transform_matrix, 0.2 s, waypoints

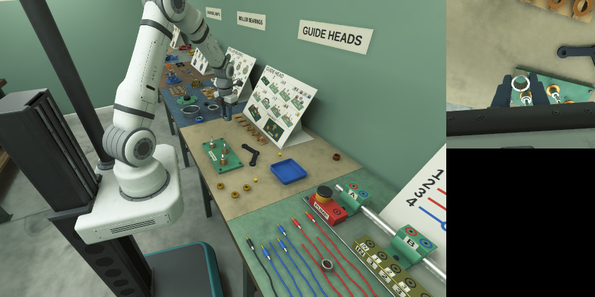R 428 345 128, 0 0 -100, 49 -87 0, 27. Base. Camera 222 -574 637, 15 79 -59, 97 -23 -6
matrix: 0.870 0.493 0.004 0.428 0.493 -0.870 0.003 0.345 0.005 -0.001 -1.000 0.128; gripper: 0.027
base: 0.000 0.000 0.000

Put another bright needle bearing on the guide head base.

matrix: 0.870 0.492 0.002 0.410 0.492 -0.870 0.000 0.295 0.002 0.001 -1.000 0.132; gripper: 0.016
